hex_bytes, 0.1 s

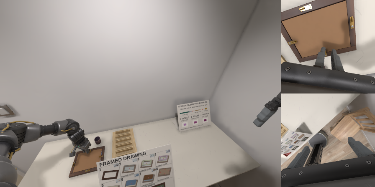R 467 258 206, 0 100 0, 97 0 -25, 110. L -420 762 375, 0 100 1, -97 0 26, 18. Base. Head 14 32. Camera 822, 0 53 85, 100 0 0

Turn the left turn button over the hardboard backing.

8008008008008008000008588097E58037FCA34D66800800800800800
